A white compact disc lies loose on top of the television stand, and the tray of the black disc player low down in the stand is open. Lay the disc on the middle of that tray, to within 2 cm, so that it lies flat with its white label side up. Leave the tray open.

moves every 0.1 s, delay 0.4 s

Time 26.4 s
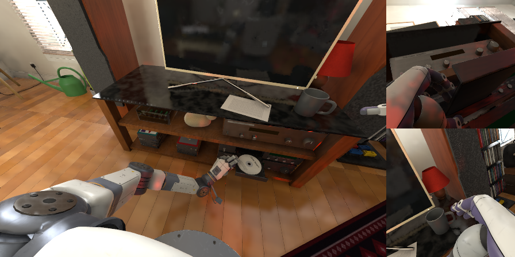C543 R601537312470551581590488541096t515488623i521606624m504606625r487607622l472604602e636573220 L555656352580524555480597486030t515476624i524431625m507430625r490460566l479461559e449619311 E524543

L472491498498500502500t500527499i500471499m499470499
L467484492496500505500m500479499
L464477484495499508500t500510498
L463473478493499510500t500505499i500498500
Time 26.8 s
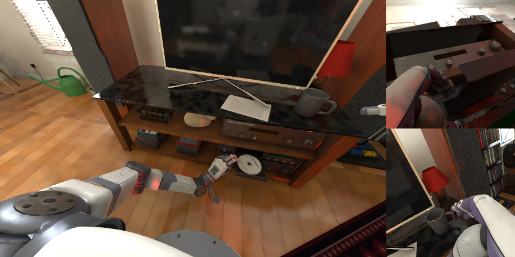C543 R601537312470551581590488541096t515488623i521606624m504606625r487607622l472604602e636573220 L550655352580525555480597486063t515492625i524413626m507414626r490460566l479461559e443618311 E524543

L464472477493499510500e445473498
L468474480494499509500e454474498
L474479484495499507500
L482485488496499505500
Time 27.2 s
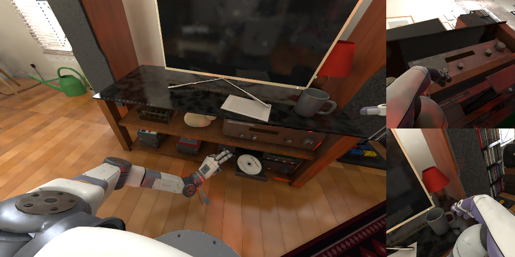C543 R601537312470551581590488541096t515488623i521606624m504606625r487607622l472604602e636573220 L537648346576536554471593479096t515511623i524394624m507394625r490460566l479461559e423611312 E524543

L488490492497500503500
L494495496
hold
L500500500500500500500
